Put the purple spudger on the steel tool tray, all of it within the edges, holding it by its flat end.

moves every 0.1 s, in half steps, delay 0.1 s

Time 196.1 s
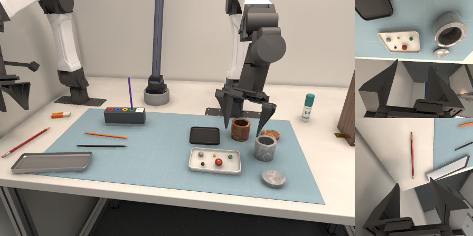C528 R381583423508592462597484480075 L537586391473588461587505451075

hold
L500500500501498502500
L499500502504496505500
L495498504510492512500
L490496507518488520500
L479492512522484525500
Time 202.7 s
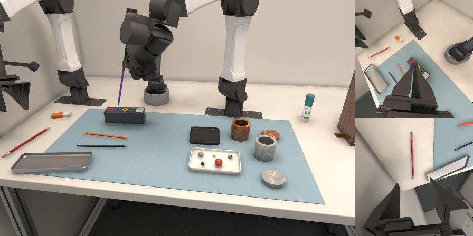C528 R381583423508592462597484480075 L458558445441568543579538549005

L482508466468522519500
L480512460468522518500
L478514460467522516500
L476518459467522516500
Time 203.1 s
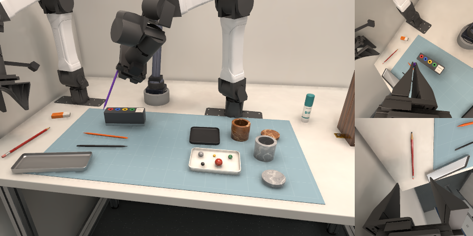C528 R381583423508592462597484480075 L454559439438569537579556527005

L475520457467524516500
L474524453467524516500
L474526451465524516500
L474528451466522514500
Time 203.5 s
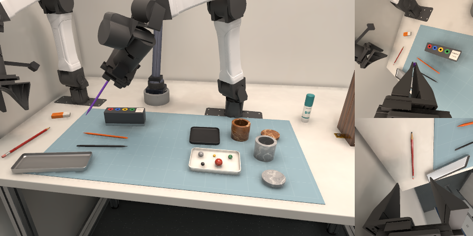C528 R381583423508592462597484480075 L449563431436570532574567500005

L474528451466522514500
L474528451466524512500
L473530449464524512500
L473532448466524512500
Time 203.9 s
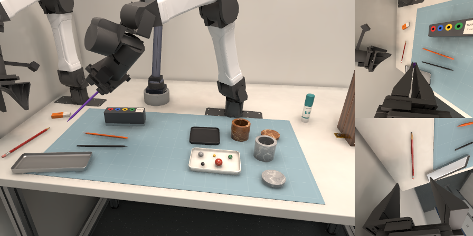C528 R381583423508592462597484480075 L444569422435571527566570473005

L475534449465524510500
L476534451465524508500
L476534453465524508500
L478534450465524508500
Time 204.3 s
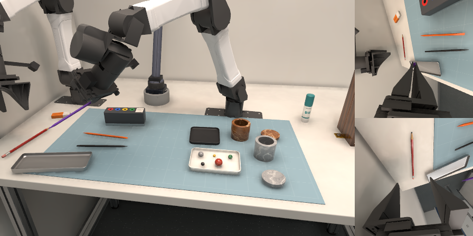C528 R381583423508592462597484480075 L440575413434572521554565446005

L480534452465524508500
L479534454467524507500
L478534459466524505500
L478534460464524506500
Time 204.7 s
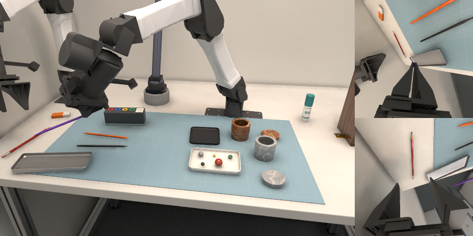C528 R381583423508592462597484480075 L435582405434573516540552425005

L482536466464524506500
L481536470466526504500
L483536476465526502500
L486538479465526502500
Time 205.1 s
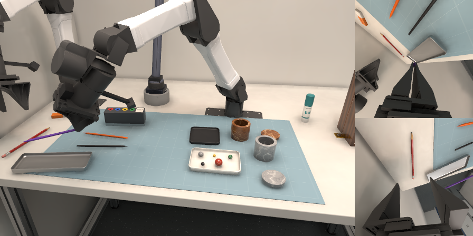C528 R381583423508592462597484480075 L432588398434574509524533409005

L488536480467526501500
L491536484466526499500
L493534490468524499500
L496530495477518498500
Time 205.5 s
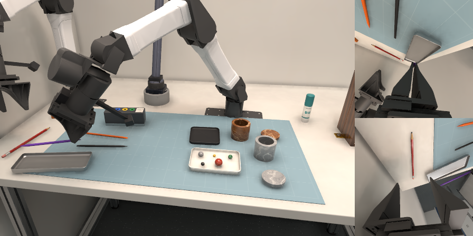C528 R381583423508592462597484480075 L430594395434575503507510401005

L499520496485512500500
L499510496492506500500
hold
hold
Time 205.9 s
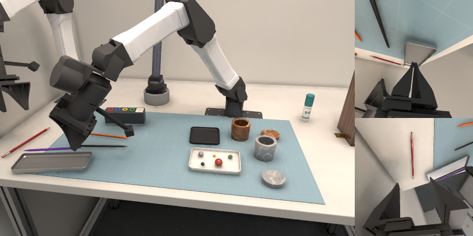C528 R381583423508592462597484480075 L430598394435576502500502400005

L498504499
L497514497
L498528494499502498500
L497542497
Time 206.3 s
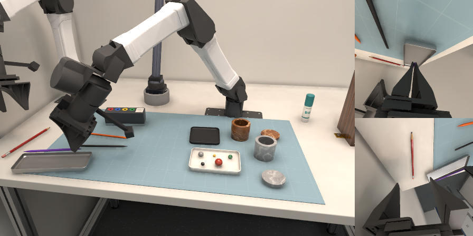C528 R381583423508592462597484480075 L430600393435576502500502400005

L498542499
L498534499
L498522499
L498516499
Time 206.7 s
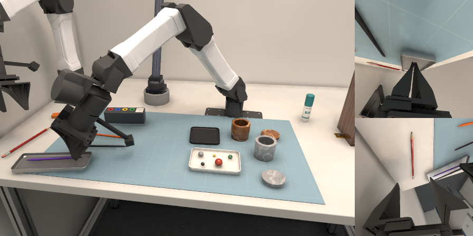C528 R381583423508592462597484480075 L430605393435576502499502400005

hold
L503510497501500498500
hold
hold
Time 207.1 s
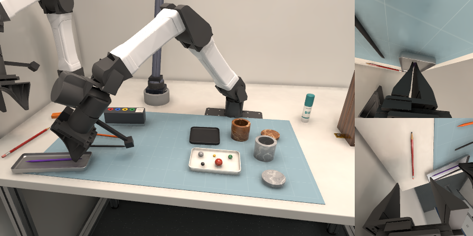C528 R381583423508592462597484480075 L430606393436576502499502400005

L500500500500500500500
hold
hold
hold
L502502499500500500515
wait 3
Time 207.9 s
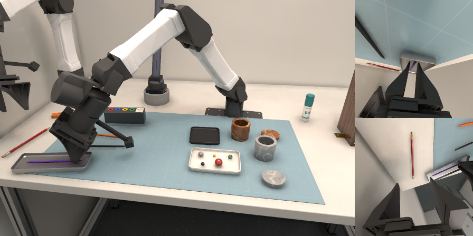C528 R381583423508592462597484480075 L429606393435576502499502400020

hold
L501498498
L501492498499500498515
L504472499
L511450495500500500540
L524428497498500501540
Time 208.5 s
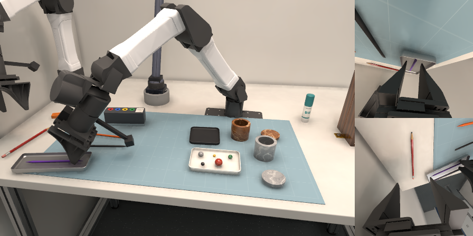C528 R381583423508592462597484480075 L430603393436577503499503400045

L539408497
L539410497
L530432498
L519462501
